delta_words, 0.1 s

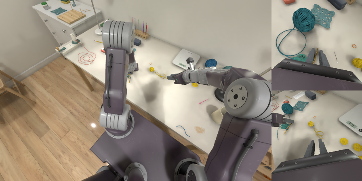R 232 569 447, -31 76 57, 88 0 48, 18. L -44 649 578, -4 83 56, 100 0 8, 20. Camera 1416, 0 86 52, 100 0 0

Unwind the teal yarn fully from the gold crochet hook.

R away 1 tipaway 0 L down 2 tipaway 0 close 7
